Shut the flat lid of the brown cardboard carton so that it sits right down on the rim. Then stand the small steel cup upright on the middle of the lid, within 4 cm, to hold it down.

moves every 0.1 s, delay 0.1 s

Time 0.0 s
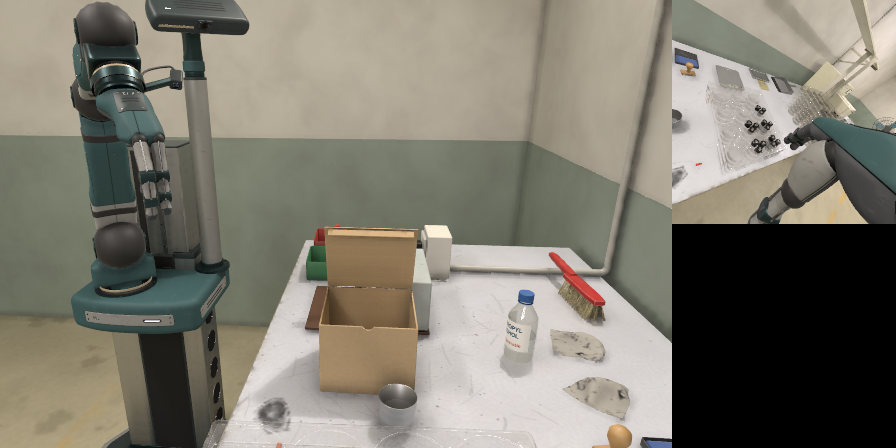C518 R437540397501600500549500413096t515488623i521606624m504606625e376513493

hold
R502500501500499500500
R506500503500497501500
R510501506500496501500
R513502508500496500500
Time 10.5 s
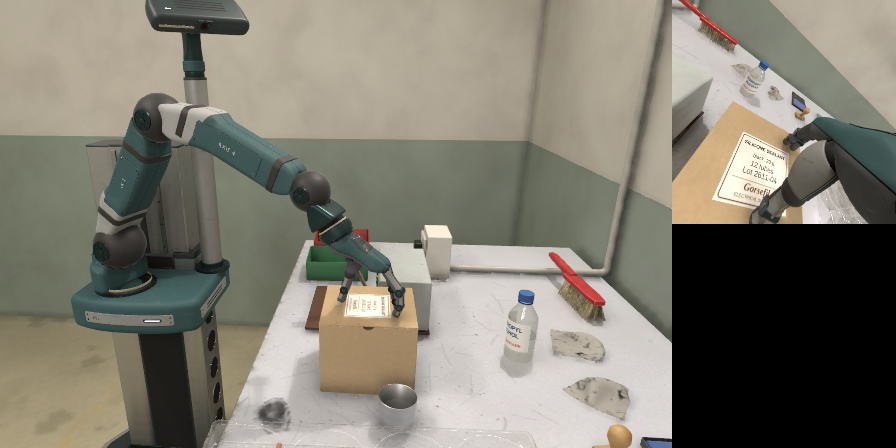C518 R513604445499600501591501459090t515496625i521600626m504603626e409523487

R501487495500501501500t500495499i500503499m500501500
R503486492t500481497i501512497m500506499
R504487488501502501500
R505489484501503501500
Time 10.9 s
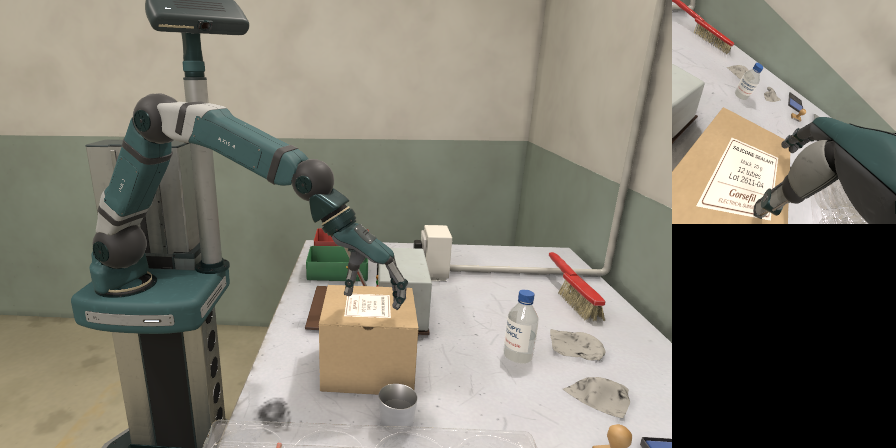C518 R514598442498600501591502458087t515498626i521598626m504600626e409523486

R506492479500503501500
R508495475500503501500
R509497472500503501500
R509498471500504500500
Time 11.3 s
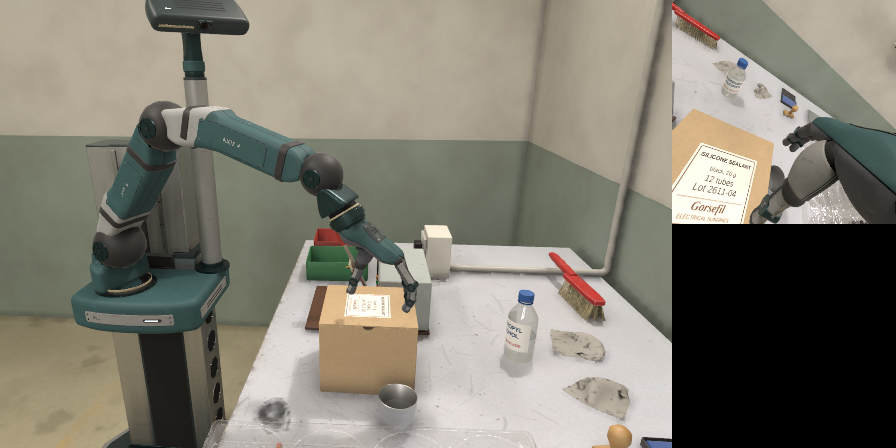C518 R517595433497600502589504454094t515493624i521601625m504601625e413527482

R508501472500504500500
R507503473500503501500
R507506475500503501500
R507509478
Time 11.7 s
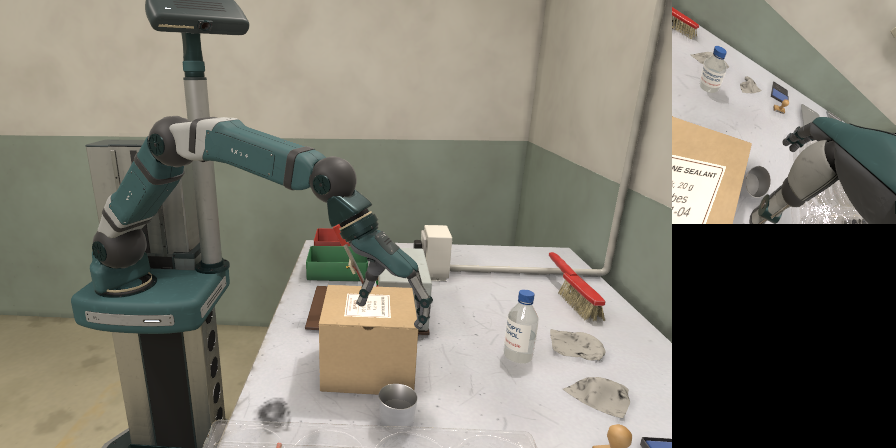C518 R521596421495600503586505450094t515493624i521601625m504601625e419533476

R505512483500502500500
R504514487
R502516490
R501516493500501500500
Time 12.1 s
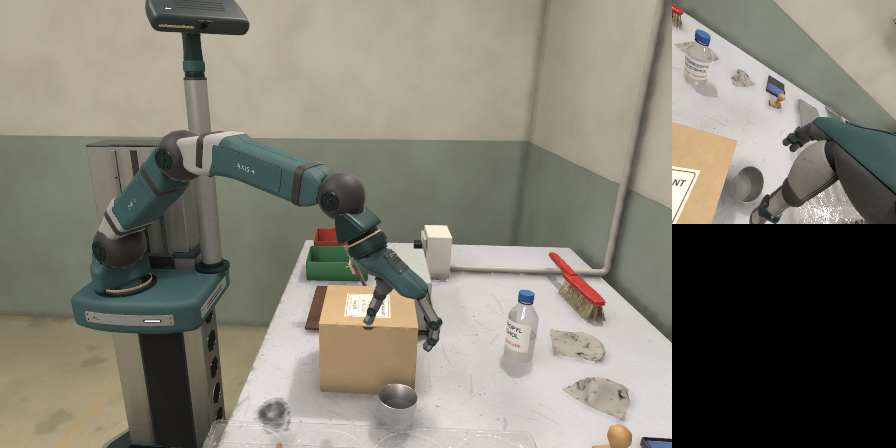C518 R523602414495600503585506447094t515493624i521601625m504601625e424539471

R501514495
R501513497
R500511498
R500507499
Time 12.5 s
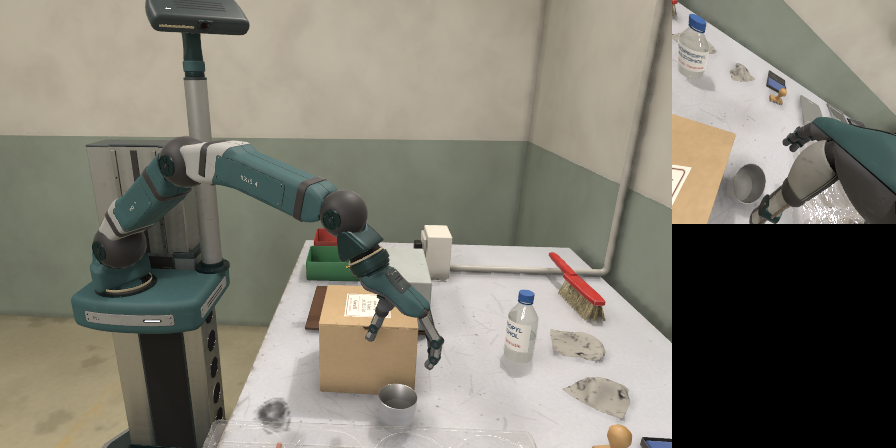C518 R524608412495600504584506447094t515493624i521601625m504601625e425542469

R500503499
hold
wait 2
R500504500
R500508501
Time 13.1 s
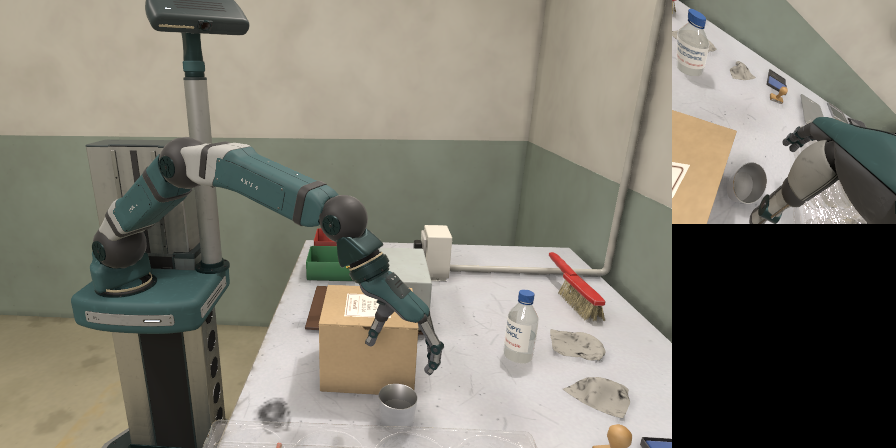C518 R524609412495600503584506447094t515493624i521601625m504601625e426542469

R500512500
R500515500
R500519500
R500521500
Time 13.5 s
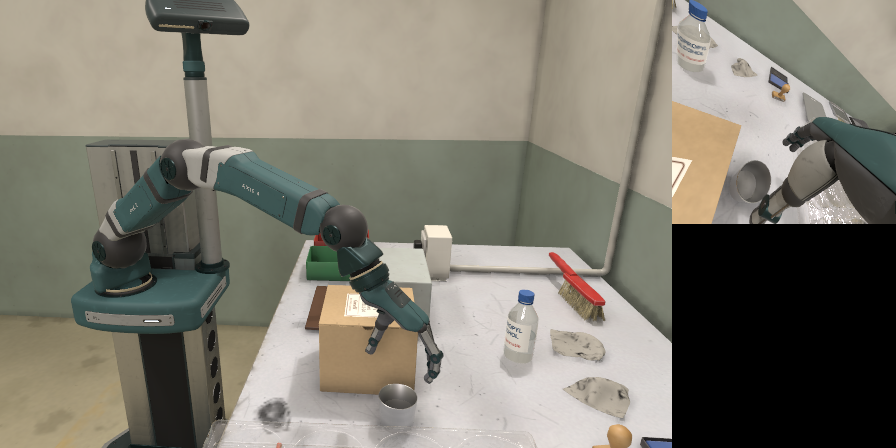C518 R524614412495600504584506447094t515493624i521601625m504601625e426544468

R500523500
R500524500
R500524500
R501522500
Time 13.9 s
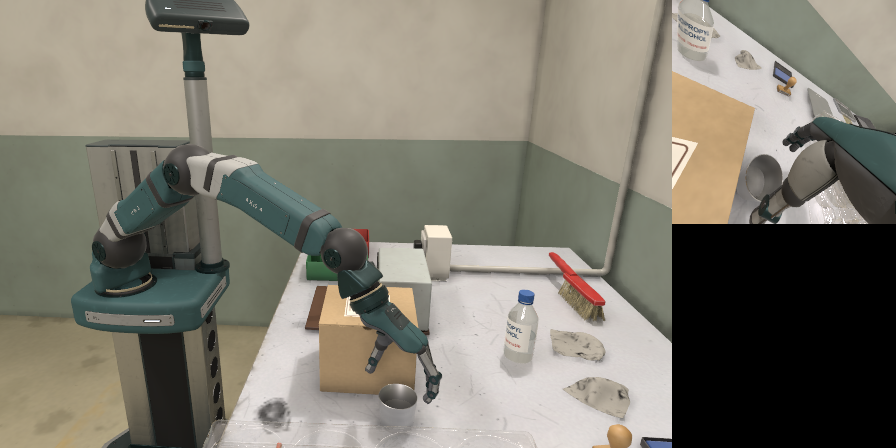C518 R524624412495600504584506447094t515493624i521601625m504601625e428546467

R501519500
R500516500
R500512500
R500509500
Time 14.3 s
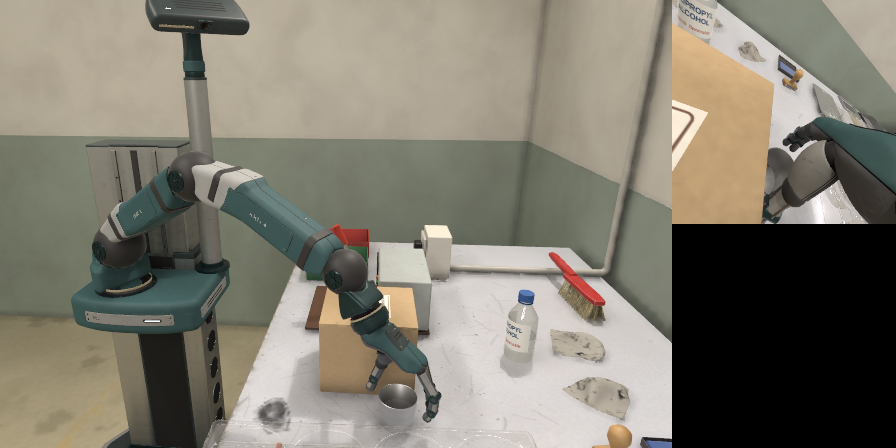C518 R524633412495600504584506447094t515493624i521601625m504601625e430549466

R500505500
hold
hold
Rt500504500i500494500m500495500
hold
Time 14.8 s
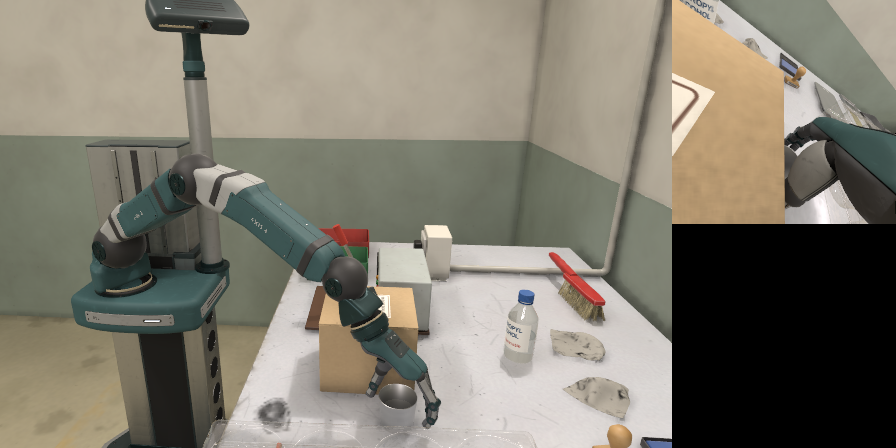C518 R524635412495600504584506447094t515493624i521601625m504601625e431550466

Rt500504500i500495500m500495500
Rt500504500i500495500m500495500
Rt500504500i500495500m500495500
Rt500504500i500495500m500495500
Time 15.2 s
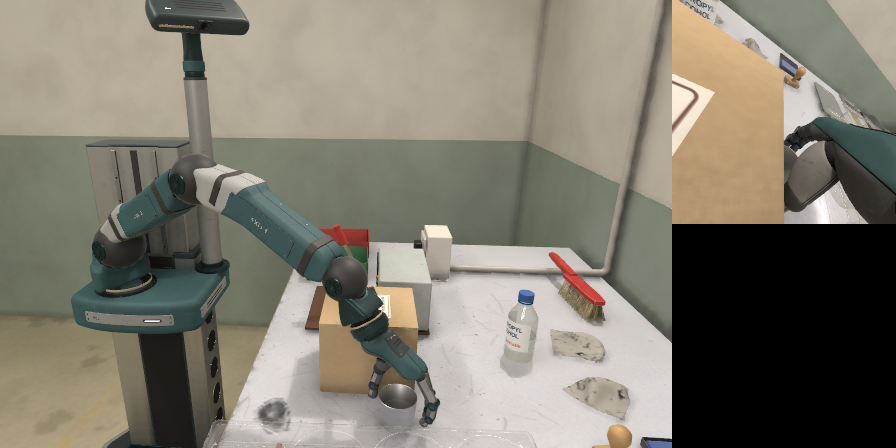C518 R524635412495600504584506447082t515498625i521594625m504595625e430550466

Rt500503500i500495500m500495500
Rt500503500i500495500m500495500
Rt500503500i500495500m500495500
Rt500503500i500495500m500495500
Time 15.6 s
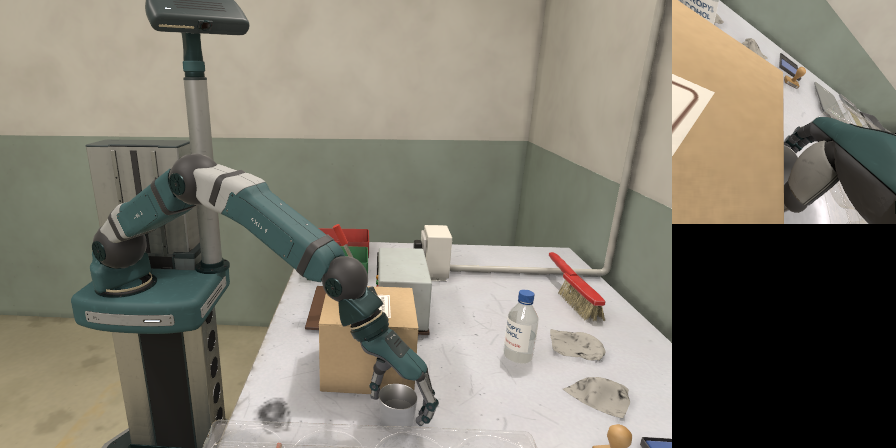C518 R524635412495600504584506447071t515502625i521587625m504589625e430550466

Rt500503500i500495500m500495500
Rt500503500i500495500m500495500
Rt500503500i500495500m500495500
Rt500504500i500495500m500495500
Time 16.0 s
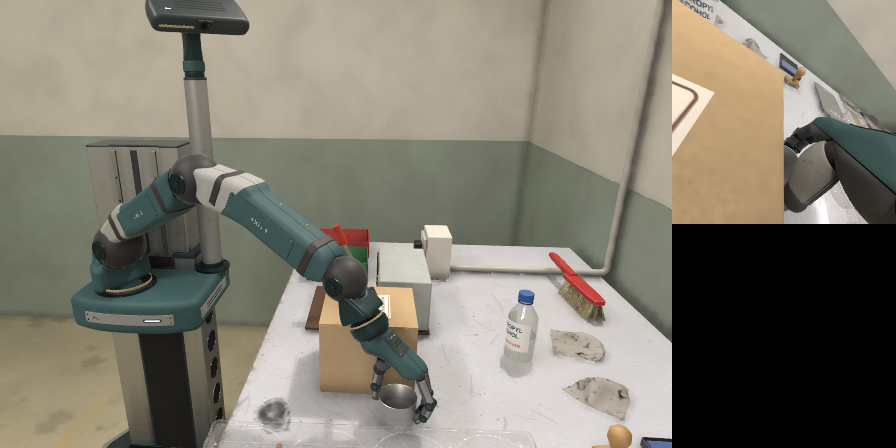C518 R524635412495600504584506447062t515506625i521581625m504583625e430550466

Rt500499500i500501500m500495500
Ri500501500m500495500
Rt500502500i500498500m500501500
Rt500508500i500495500m500500499
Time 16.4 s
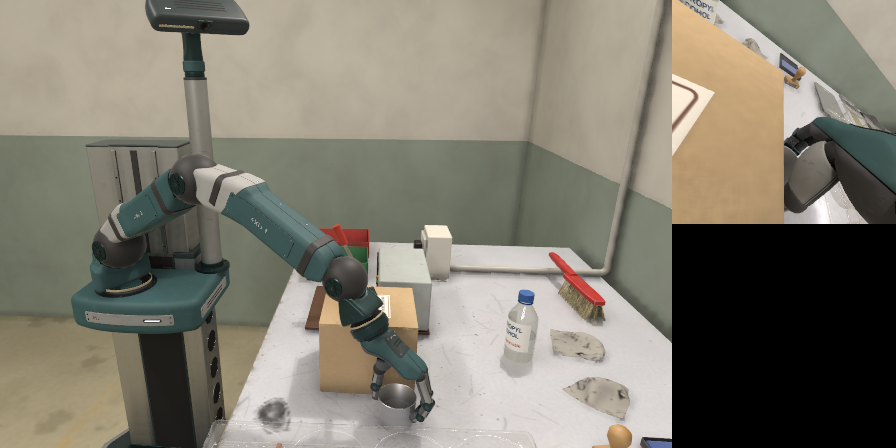C518 R524635412495600504584506447060t515504625i521581625m504578625e430550466

Rt500514499i500492499m500499499
Rm500496499
Rt501512500i499491499m500495500
Ri499490499
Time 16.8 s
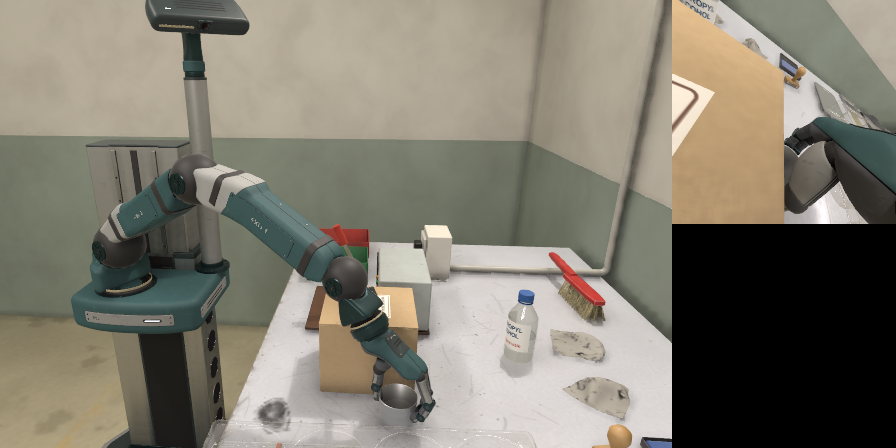C518 R524635412495600504584506447056t515508624i522579625m504579625e430550466

Rt501512500
Ri500491499
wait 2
R500498500
R500495500499499500500
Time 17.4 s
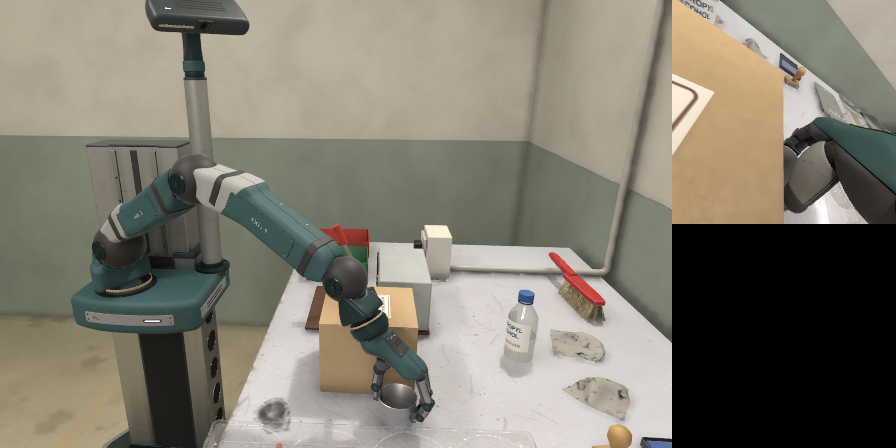C518 R524635412495600504584506447056t515507625i521578625m504578625e430550466

R500493500
R500491500
R500489500
R499488500
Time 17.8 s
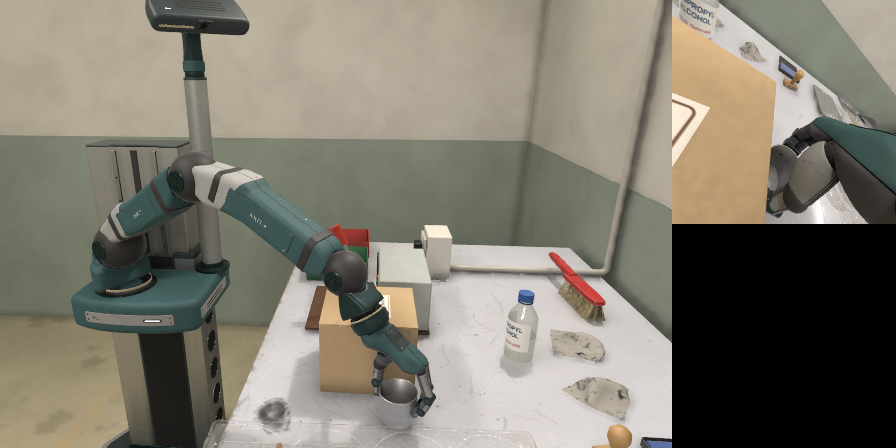C518 R525632412495600503585506447056t515507625i521578625m504578625e430549466

R499486500
R500483500
R500482500
R500481500
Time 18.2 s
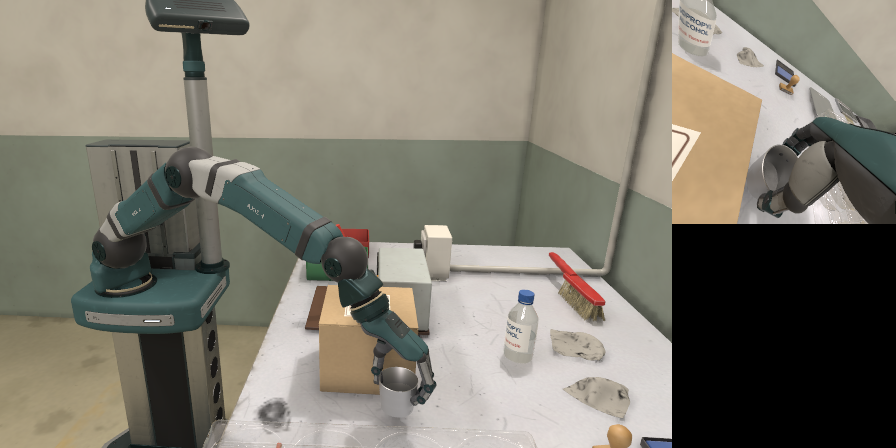C518 R524626412495600503585506447056t515507625i521578625m504578625e429547467

R500479499
R500478499
R499477500
R499476500
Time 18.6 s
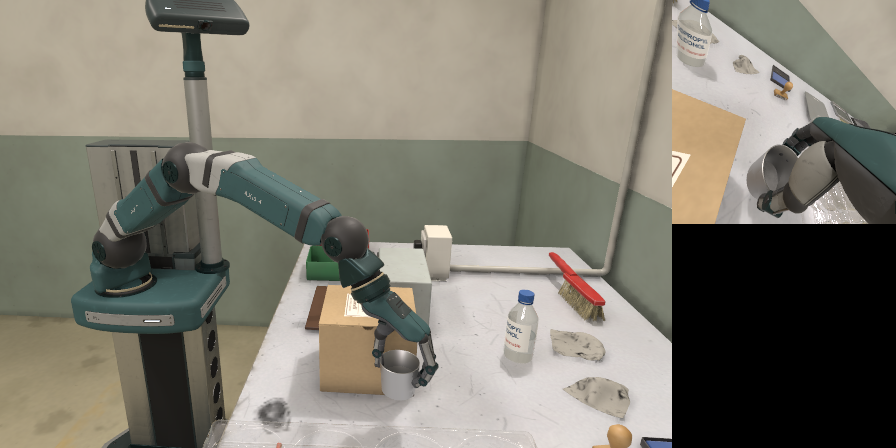C518 R524617411495600503585506447056t515507625i521578625m504578625e427545468

R500474500
R499474500
R499474502
R499474504
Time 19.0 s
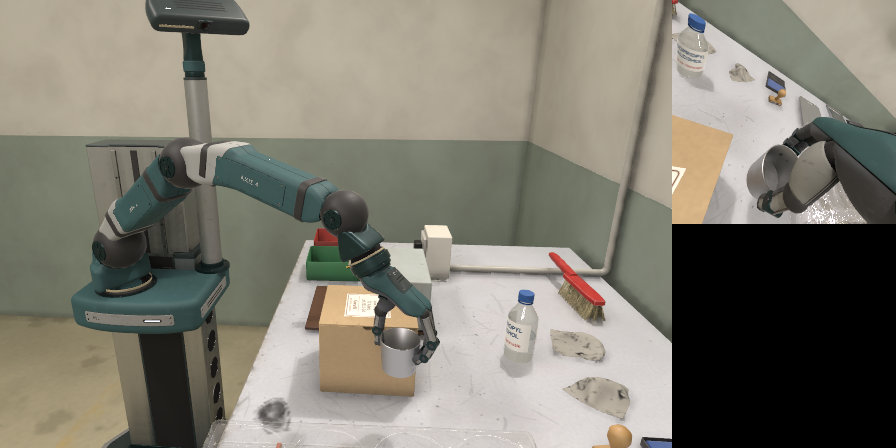C518 R524606411495600503585506447056t515507625i521578625m504578625e426543469

R498475507
R497476510500499500500
R496478514500498501500
R496480518500498500500
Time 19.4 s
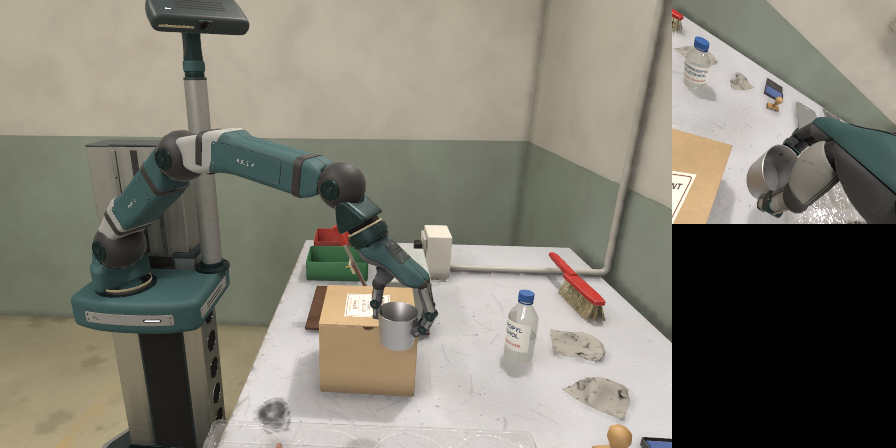C518 R523595415495600503585505448056t515507625i521578625m504578625e424539471

R495483521500498500500t502513499m500496499
R494485523500497500500
R494488524500497501500
R494491524500497501500
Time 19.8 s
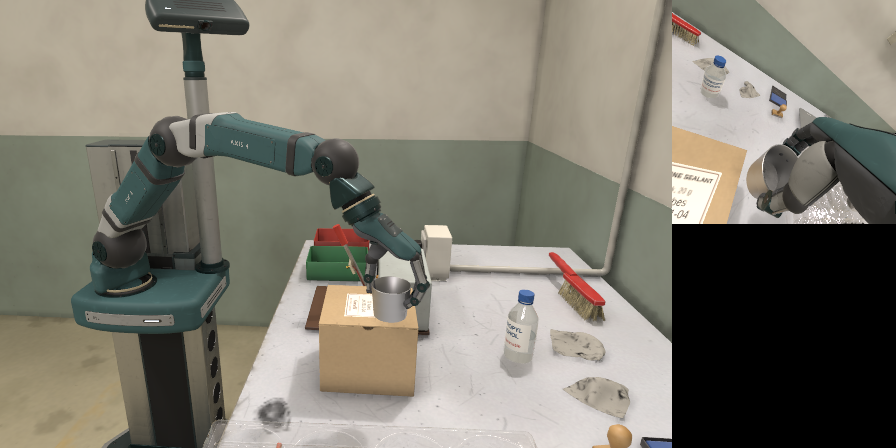C518 R521588424495600502587505452056t516507624i521578625m504578625e420533476

R494495525500497500500
R494498525500497500500
R494500523500497500500
R495503522500497500500
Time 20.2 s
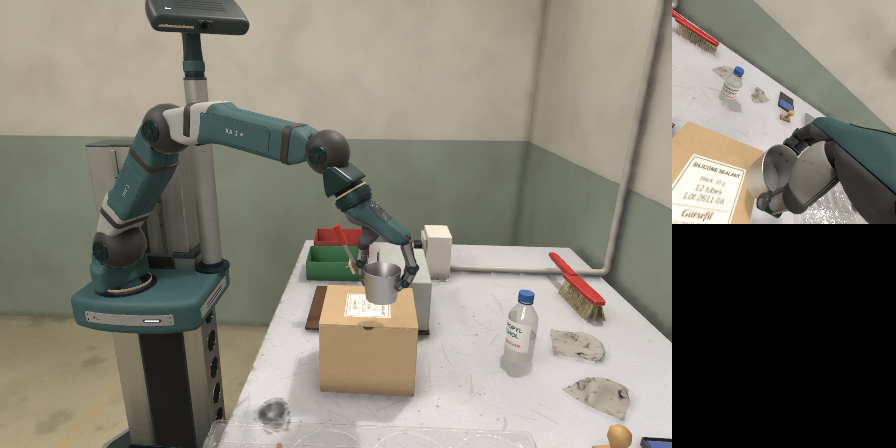C518 R518586434495600502590505456056t516507624i521578625m504578625e415528481

R495505519501498501500
R496507517501498501500
R497508515500498500500
R497508514500498500500
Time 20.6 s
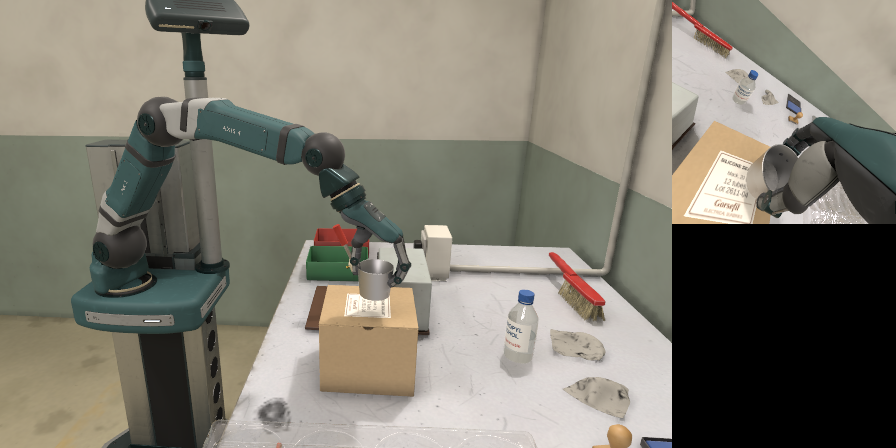C518 R516589442494600502591506459056t516507624i521578625m504578625e411525485

R497508512500498500500
R498509510
R498508508500499500500
R498507506500499500500
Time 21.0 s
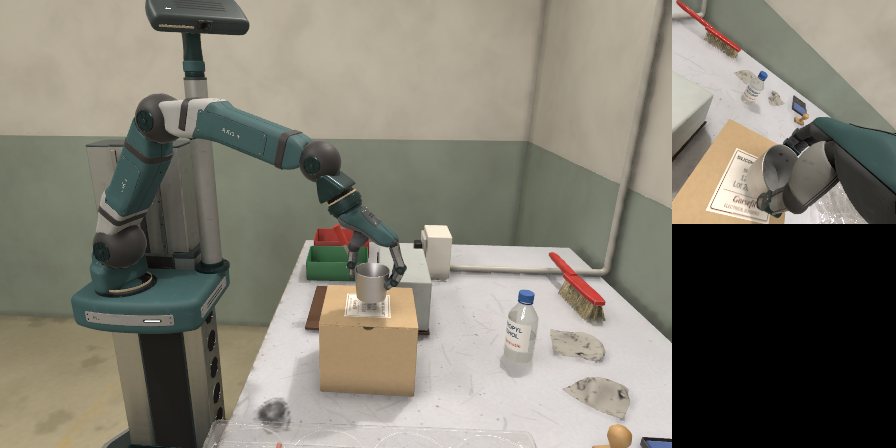C518 R515593447495600502592506462056t516507624i521578625m504578625e410523487

R498506505t500513500
R499504504
hold
R500500501
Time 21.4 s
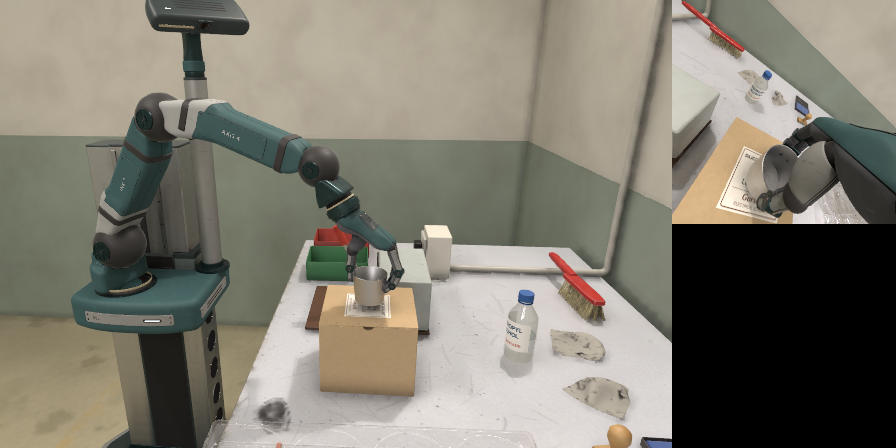C518 R515595449495600502592506462056t515507624i521578625m504578625e409523488

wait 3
R500501501500499500500
R500502501
R500503501
R500503501
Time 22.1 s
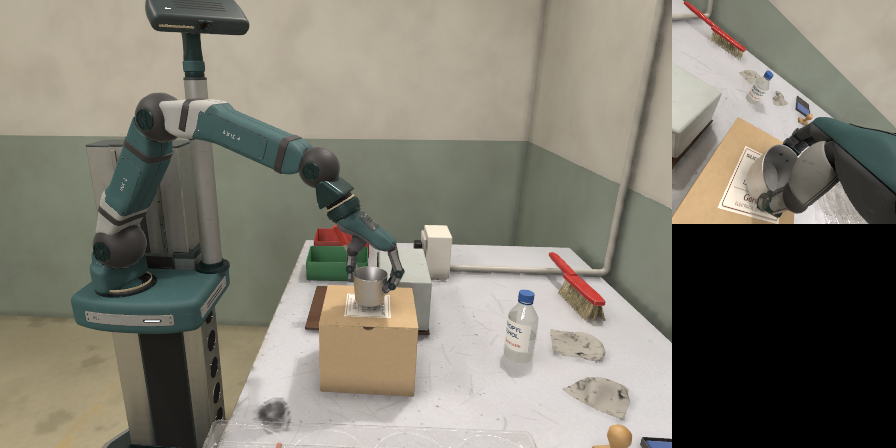C518 R515596449494600502593506463056t515507624i521578625m504578625e409523488

R500503501
R499503500
R499503500
R500502500
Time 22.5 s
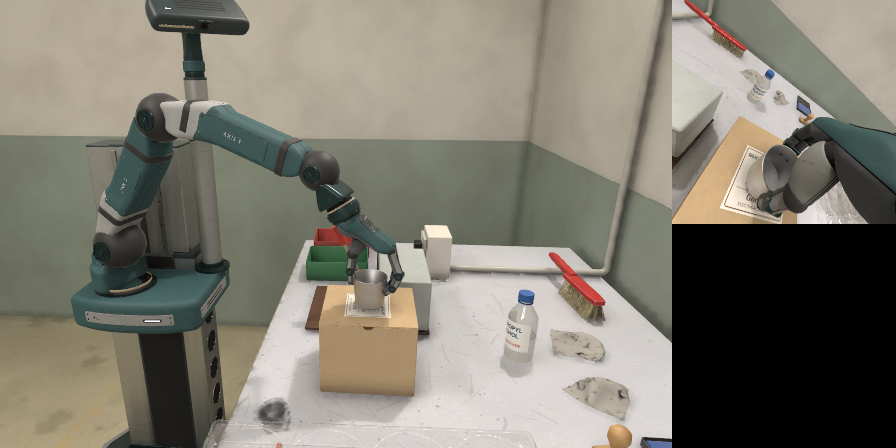C518 R515597450494600502593506463056t515507624i521578625m504578625e409523488

R500502501
hold
R500501500
hold
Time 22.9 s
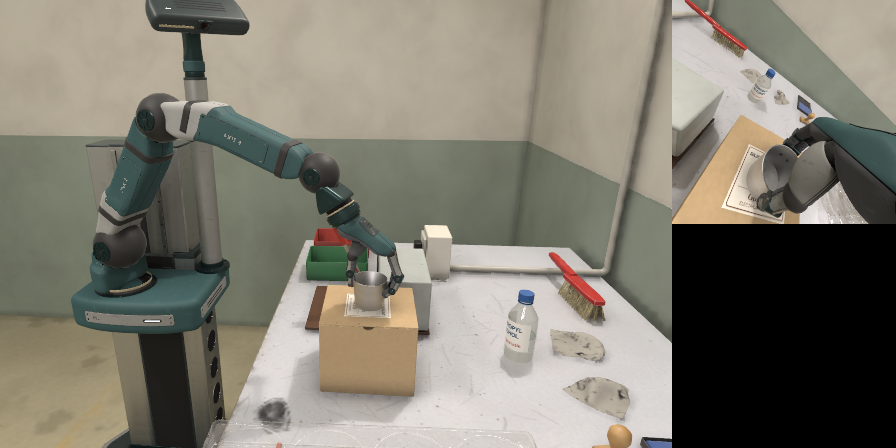C518 R515598450494600502593506463056t515507624i521578625m504578625e410523488

R500501500
R500501500
hold
R500502500
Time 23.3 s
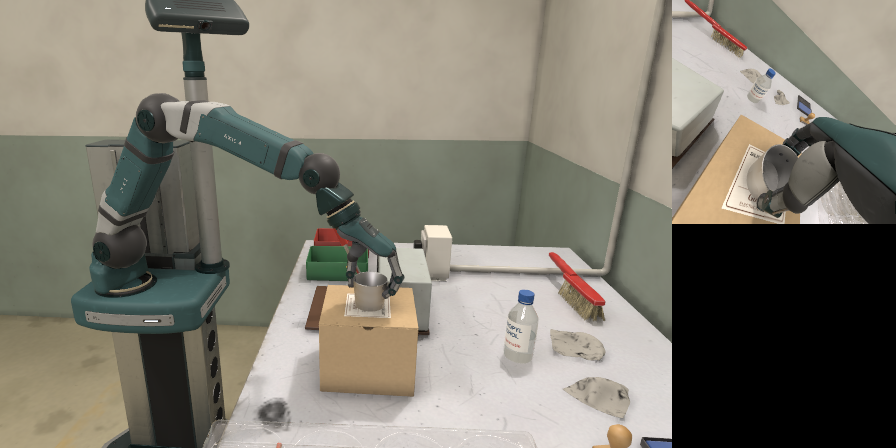C518 R515599450495600502593506463056t515507624i521578625m504577625e410523488

hold
R500500500
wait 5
Rt500511499i499493499m501497499
Rt500504500i500497500m500499500
Rt500499500i500501500m500501500
R499500500t500497500i500503500m500503500
Rt500495500i500505500m500505500
Rt500485500i500520500m500520500
Rt500485499i500519500m500522500
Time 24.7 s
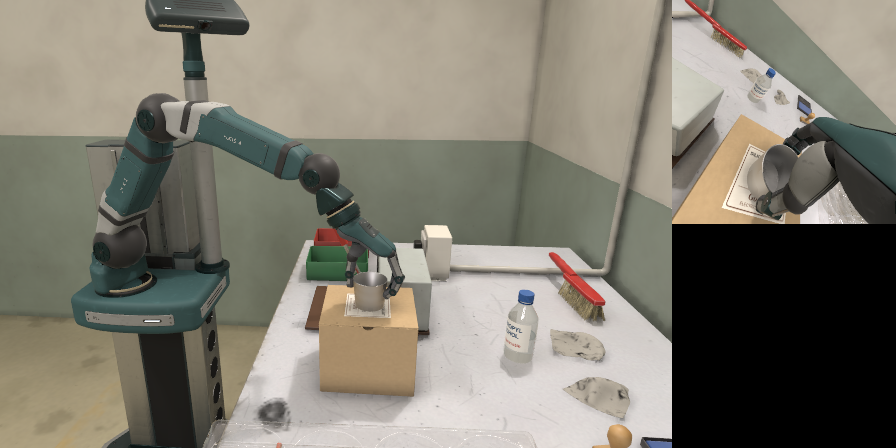C518 R515599450494600502593506463062t515504624i521581625m504581625e410523488

Rt500492499
Ri500506500
hold
hold
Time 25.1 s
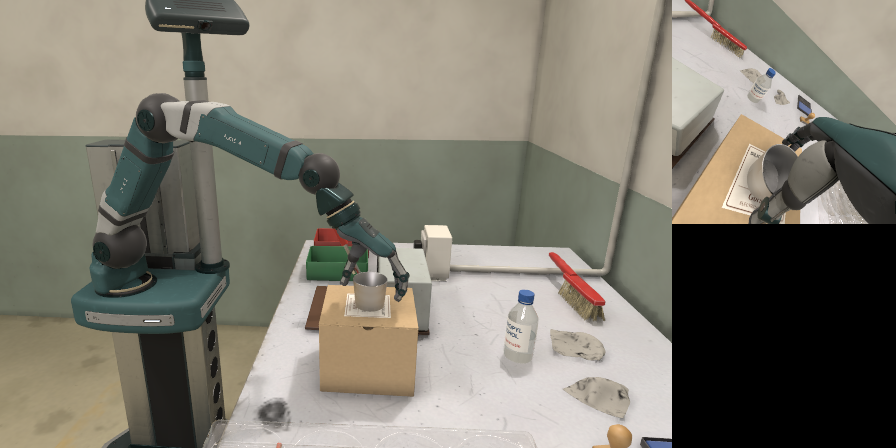C518 R515599450494600502593506463096t515491624i521601625m504602625e410523488

hold
R500496500
R500492500
R500487500
R500483500
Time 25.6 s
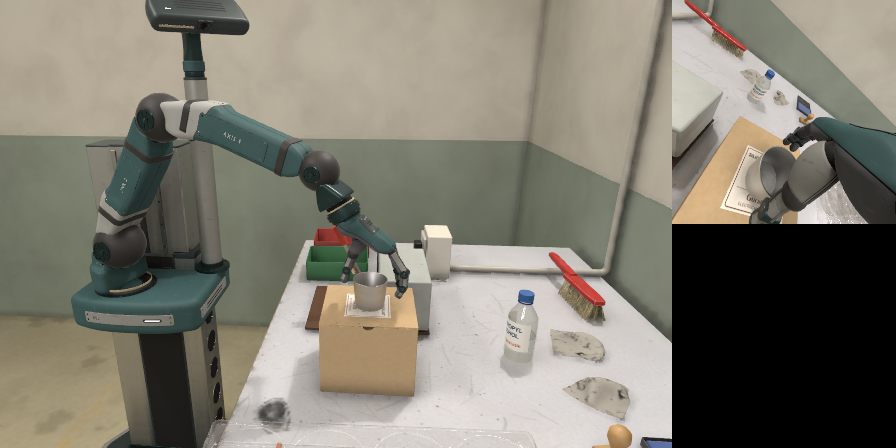C518 R515596450494600502593506463096t515492624i522602625m504602625e409523488

R500480500
R499477500
R499474500
R498472500
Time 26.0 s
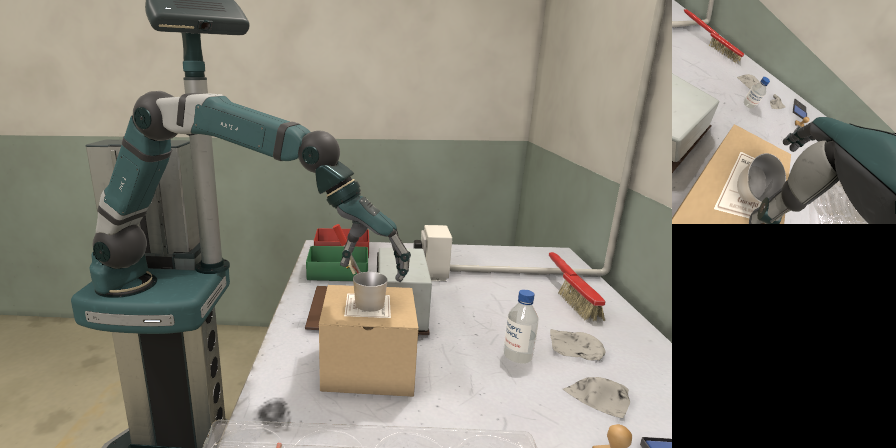C518 R515587450494600502593506463096t515492624i522602625m504602625e408522489

R496471501
R494471502
R493472503
R492473503
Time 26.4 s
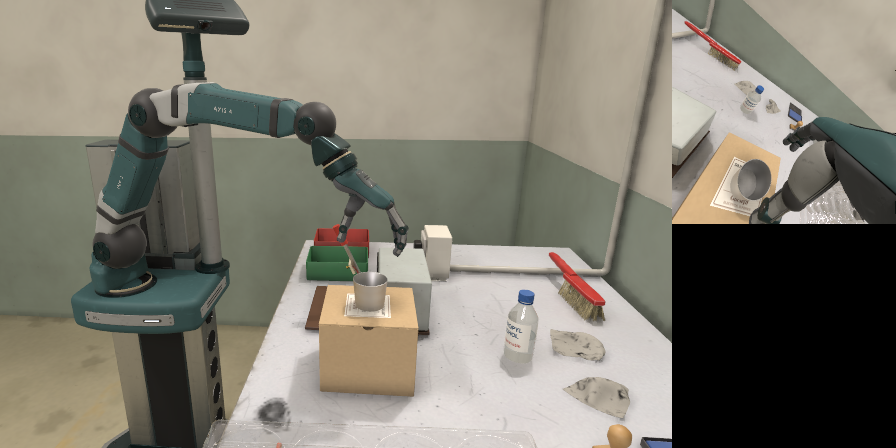C518 R513575450495600502593506463096t515492624i522602625m504602625e406521489

R491475503
R491477503
R492480502
R493483502
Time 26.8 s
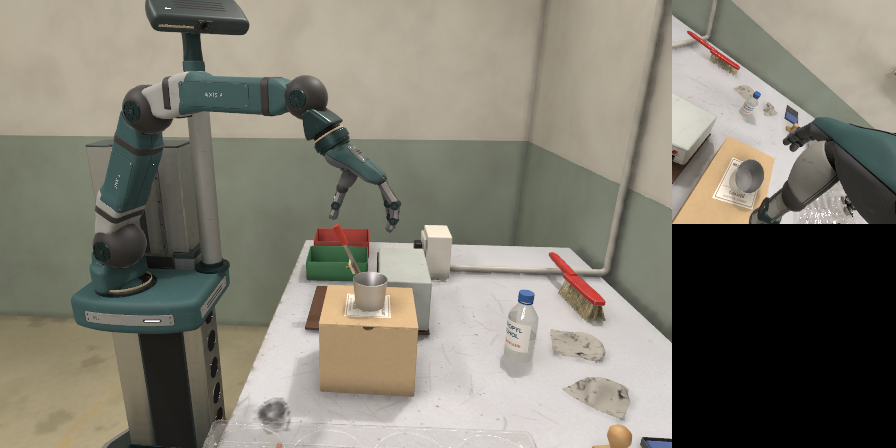C518 R509564452495600502593506463096t515492624i522602625m504602625e402519491

R495487502
R496491501
hold
R499498500
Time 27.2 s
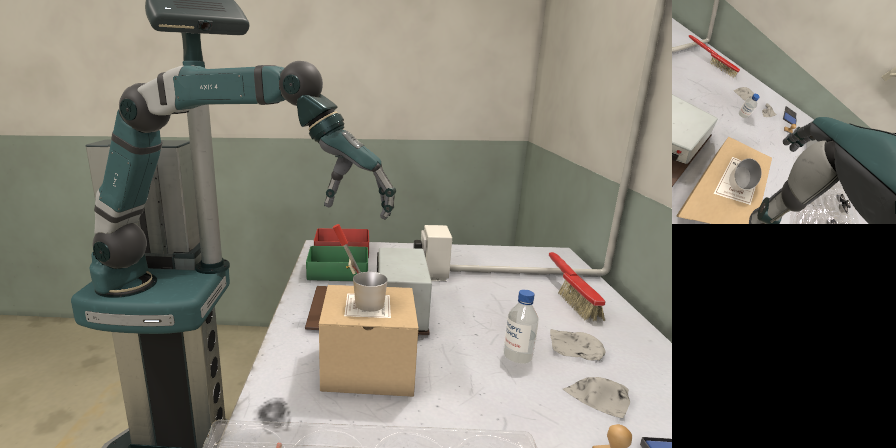C518 R507559452494600502593506463096t515492624i522602625m504602625e400518491

hold
hold
hold
hold
